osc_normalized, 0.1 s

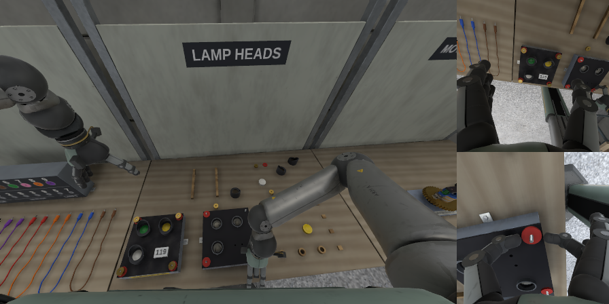R 248 -102 61, 0 0 -100, -100 6 0, 33, tips 0 -27 129, 23 91 138, 0 24 130, -23 91 138. L 425 381 390, -1 0 -100, 17 -98 0, 126, tips 0 76 145, 23 -74 147, 0 -74 147, -23 -74 147. Base. Camera 135 1 801, 69 -1 -73, -1 -100 0

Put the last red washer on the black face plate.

[0.000, 0.000, 0.000, 0.000, 0.000, 0.000, 0.30, 0.000, 0.000, 0.000, 0.000, 0.014, -0.011, 0.000, 0.000, 0.000, 0.000, 0.010, -0.007, 0.000, 0.000, 0.000, 0.000, 0.000, 0.000, -1.00, 0.000, 0.000, 0.000, 0.000, 0.000, 0.000, 0.000, 0.000, 0.000, 0.000, 0.000, 0.000, 0.000, 0.000, 0.000]
